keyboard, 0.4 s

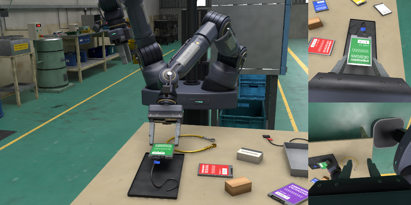R -109 185 1280, 23 97 -4, 24 -2 97, 42. L 20 405 991, -10 74 -66, -99 0 15, 69. Base. Camera 1249, -1 27 96, 100 3 0

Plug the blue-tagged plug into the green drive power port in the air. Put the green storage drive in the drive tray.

L> a4 f26 s6 x10
